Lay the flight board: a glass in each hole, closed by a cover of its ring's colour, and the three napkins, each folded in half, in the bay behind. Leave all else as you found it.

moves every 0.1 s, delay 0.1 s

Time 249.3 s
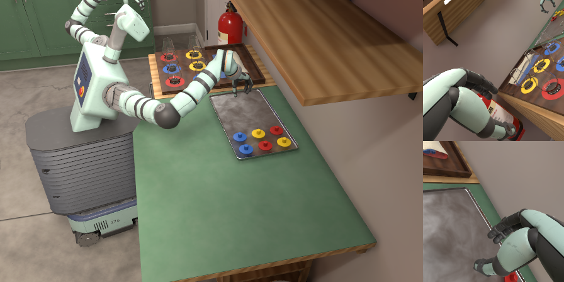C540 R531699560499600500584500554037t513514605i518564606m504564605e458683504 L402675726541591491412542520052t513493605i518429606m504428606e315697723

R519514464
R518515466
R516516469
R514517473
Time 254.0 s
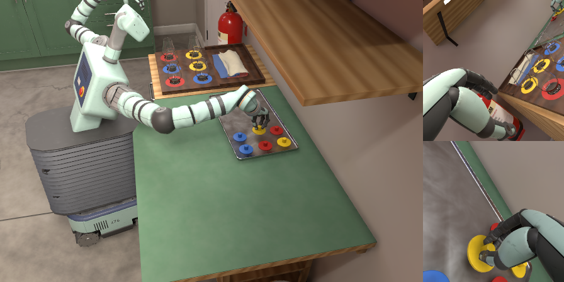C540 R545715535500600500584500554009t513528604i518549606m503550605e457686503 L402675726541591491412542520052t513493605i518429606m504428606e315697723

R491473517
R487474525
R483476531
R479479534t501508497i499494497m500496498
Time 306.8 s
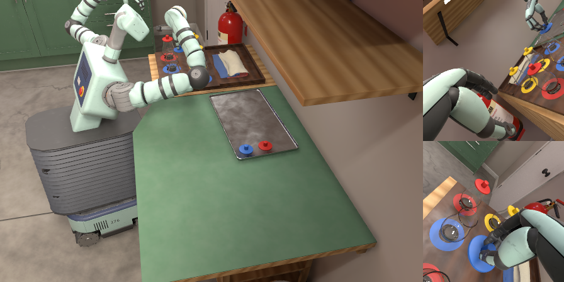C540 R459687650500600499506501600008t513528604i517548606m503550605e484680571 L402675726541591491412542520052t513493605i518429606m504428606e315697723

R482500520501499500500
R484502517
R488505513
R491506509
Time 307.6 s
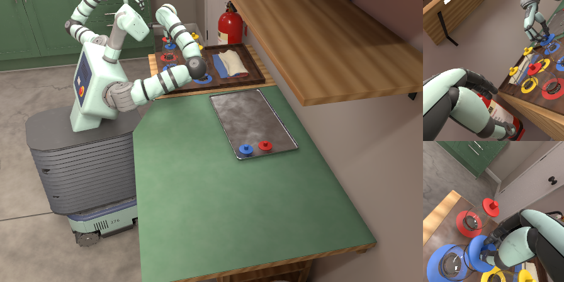C540 R449691662500600500504500600008t512528604i517548606m503550605e482680582 L402675726541591491412542520052t513493605i518429606m504428606e315697723

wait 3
R499498498
hold
R500498498
hold
hold
R499502498
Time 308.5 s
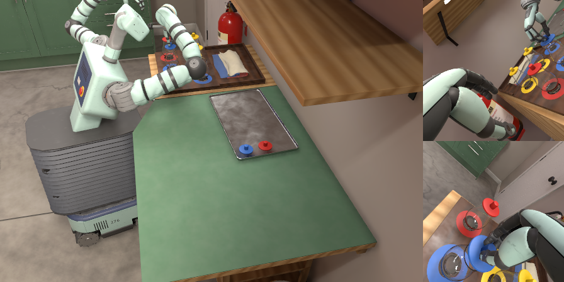C540 R449691662500600500504500600008t512528604i517548606m503550605e482680582 L402675726541591491412542520052t513493605i518429606m504428606e315697723

R499505498
R500507498
R499508498e503512501
R499506498
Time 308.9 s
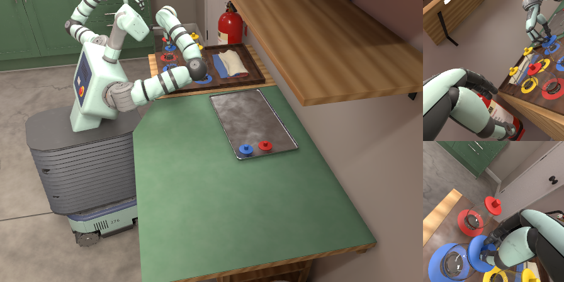C540 R449694662500600500504500600008t512528604i517548606m503550605e483683581 L402675726541591491412542520052t513493605i518429606m504428606e315697723

R499503499
hold
hold
hold
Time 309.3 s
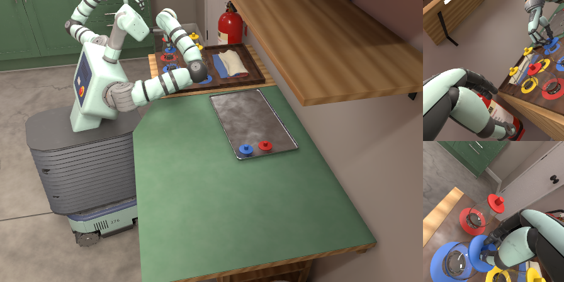C540 R449695662500600500504500600008t512528604i517548606m503550605e483684582 L402675726541591491412542520052t513493605i518429606m504428606e315697723

Rt501509497i500495498m500497499
Rt500503499i500498499m500499499
Rt500499500i500501500m500501500
Rt500499500i500501500m500501500
Rt500498500i500502500m500502500
Rt500498500i500503500m500503500
Rt500494500i500507500m500506500
Rt500490500i500512500m500510500
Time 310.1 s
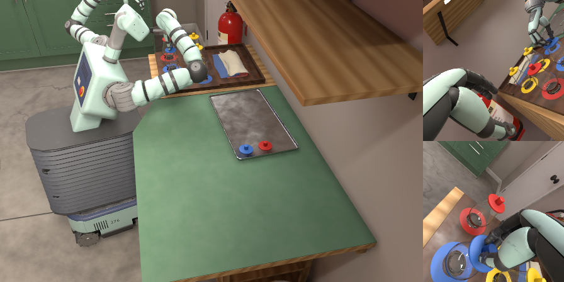C540 R449696662500600500504500600017t512524605i517553606m503554605e483684582 L402675726541591491412542520052t513493605i518429606m504428606e315697723

Rt501490500i500512500m500510500
Ri500508500
hold
Rt500499500
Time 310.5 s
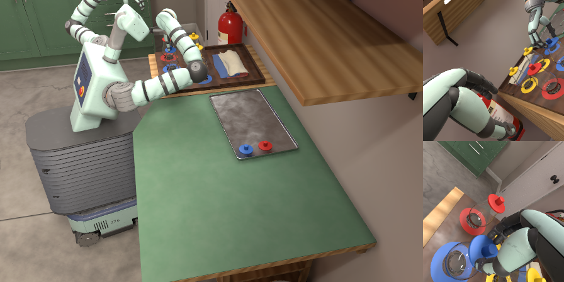C540 R449696662500600500504500600037t513514605i518564606m503564605e483684582 L402675726541591491412542520052t513493605i518429606m504428606e315697723

hold
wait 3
R500493498
R500486498
R503482495
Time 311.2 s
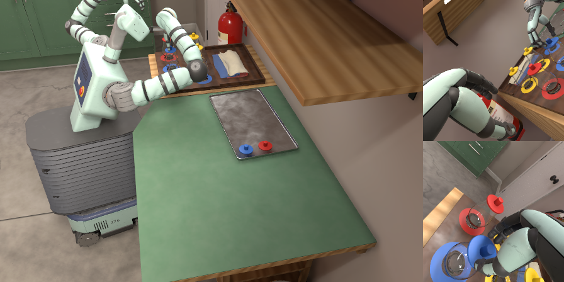C540 R449693661500600500504500600037t513514605i518564606m503564605e482682582 L402675726541591491412542520052t513493605i518429606m504428606e315697723

R507482490
R513486481
R519491474
R524496469500502500500
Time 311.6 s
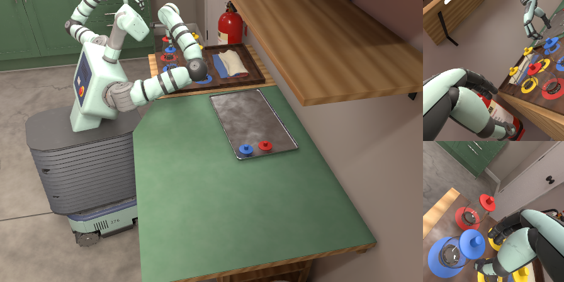C540 R454687654500600500504500600037t513514605i518564606m503564605e484680574 L402675726541591491412542520052t513493605i518429606m504428606e315697723

R527499466500504500500e507511466
R527499464500505500500e505511465
R527499464499506500500
R526500463499507500500
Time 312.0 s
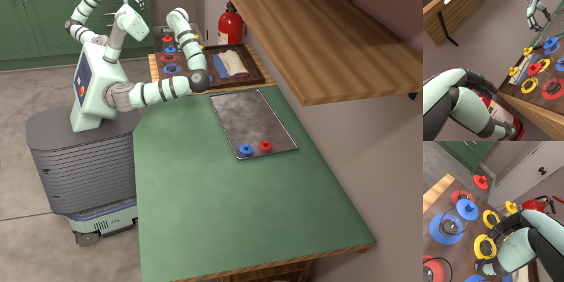C540 R466688639500600501511499599037t513514605i518564606m503564605e485683557 L402675726541591491412542520052t513493605i518429606m504428606e315697723

R525500461499508500500
R524501460499510500500
R523500460500510500500
R522501460500510500500e490508464
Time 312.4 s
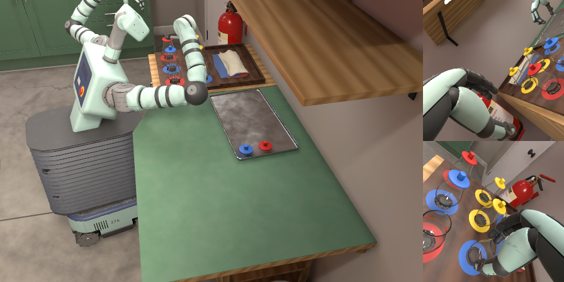C540 R477688622500600501525499597037t513514605i518564606m503564605e482685538 L402675726541591491412542520052t513493605i518429606m504428606e315697723

R523501460499511500500e488507465
R524501461499510500500
R523502461499509500500
R524501461500509499500
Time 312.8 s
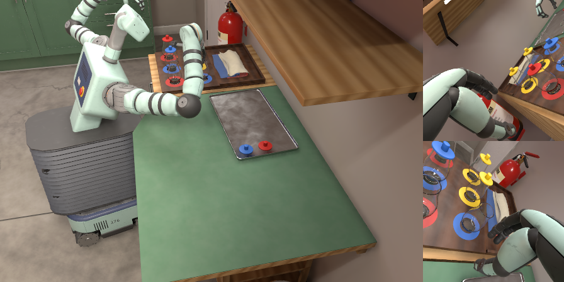C540 R488690604499600500540500592037t513514605i518564606m503564605e475687522 L402675726541591491412542520052t513493605i518429606m504428606e315697723

R524502462500508499500
R525503462499508500500
R525503462499508500500
R525503463499508500500
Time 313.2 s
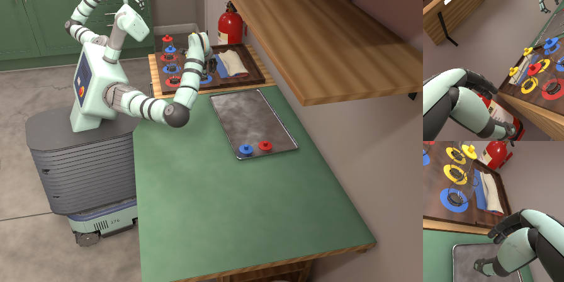C540 R499691587500600501551500586037t513514605i518564606m503564605e464686509 L402675726541591491412542520052t513493605i518429606m504428606e315697723

R525503463500509500500
R526504463500509499500
R526505463499508499500
R525505463499507500500
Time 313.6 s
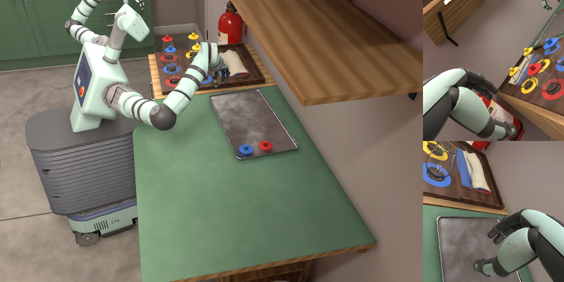C540 R511694571500600501561500579037t513514605i518564606m503564605e454682502 L402675726541591491412542520052t513493605i518429606m504428606e315697723

R525505463500508500500
R526506463500508499500
R525507464499507499500
R525508464499507499500
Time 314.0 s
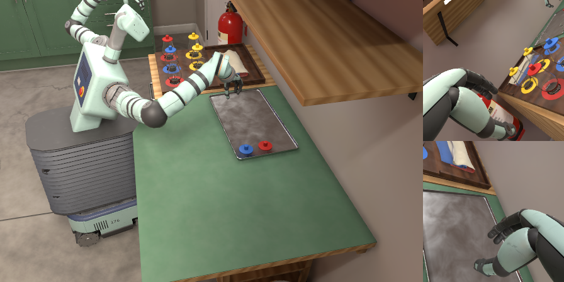C540 R522697555500600501570500572037t513514605i518564606m503564605e449678501 L402675726541591491412542520052t513493605i518429606m504428606e315697723

R526509464499506500500
R526509464500506500500
R525511465500506499500
R524512465499505499500
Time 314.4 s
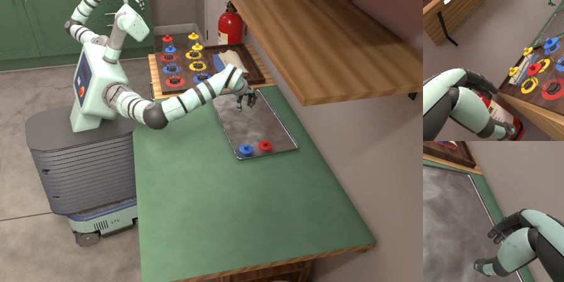C540 R534701538500600501576499565037t513514605i518564606m503564605e452681501 L402675726541591491412542520052t513493605i518429606m504428606e315697723

R524513466499503500500
R523514469500502500500
R521515471500502500500
R518515475
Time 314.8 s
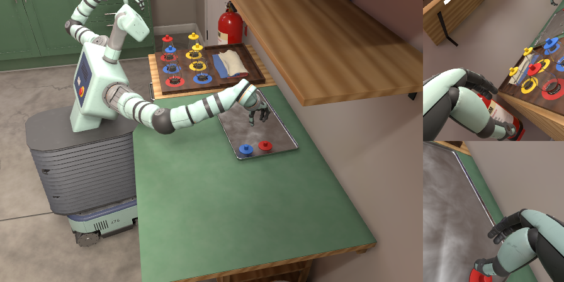C540 R545708524500600501579500562037t513514605i518564606m503564605e459689504 L402675726541591491412542520052t513493605i518429606m504428606e315697723

R515516479
R511517485
R507519490
R503518495
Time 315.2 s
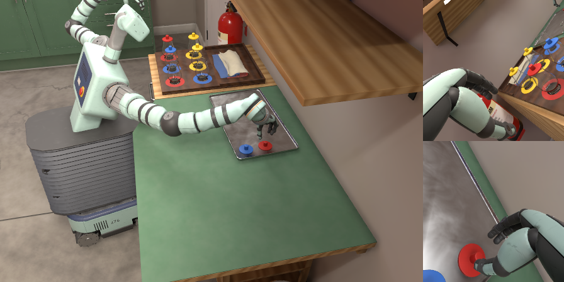C540 R550716516500600501579500562037t513514605i518564606m503564605e465694507 L402675726541591491412542520052t513493605i518429606m504428606e315697723

R500516499
R498513501
R498509501
hold
